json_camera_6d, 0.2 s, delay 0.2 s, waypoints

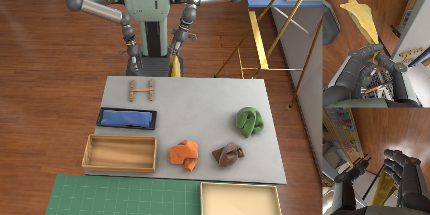R -154 -258 1549, 21 88 44, 6 -46 89, 35, tips 0 -27 145, 23 25 147, 0 25 147, -23 25 147. L 77 -333 1429, -32 74 59, -6 60 -80, 0, tips 0 4 144, 23 5 143, 0 -11 150, -23 3 143. Base. Camera 1870, -4 -54 -84
{"right": {"position": [-0.154, -0.258, 1.549], "rotation": [-0.976, 0.159, 0.146, 0.059, -0.456, 0.888], "gripper": 0.035, "thumb": [0.000, -0.027, 0.145], "index": [0.023, 0.025, 0.147], "middle": [0.000, 0.025, 0.147], "ring": [-0.023, 0.025, 0.147]}, "left": {"position": [0.077, -0.333, 1.429], "rotation": [0.946, 0.292, 0.144, -0.064, 0.602, -0.796], "gripper": 0.000, "thumb": [0.000, 0.004, 0.144], "index": [0.023, 0.005, 0.143], "middle": [0.000, -0.011, 0.150], "ring": [-0.023, 0.003, 0.143]}, "base": [0.000, 0.000, 0.000]}

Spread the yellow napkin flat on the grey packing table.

{"right": {"position": [-0.155, -0.278, 1.518], "rotation": [-0.977, 0.157, 0.142, 0.056, -0.453, 0.890], "gripper": 0.035, "thumb": [0.000, -0.027, 0.145], "index": [0.023, 0.025, 0.147], "middle": [0.000, 0.026, 0.147], "ring": [-0.023, 0.025, 0.147]}, "left": {"position": [0.075, -0.352, 1.398], "rotation": [0.948, 0.284, 0.142, -0.062, 0.603, -0.795], "gripper": 0.000, "thumb": [0.000, -0.009, 0.137], "index": [0.023, 0.005, 0.143], "middle": [0.000, 0.006, 0.143], "ring": [-0.023, 0.003, 0.144]}, "base": [0.000, 0.000, 0.000]}
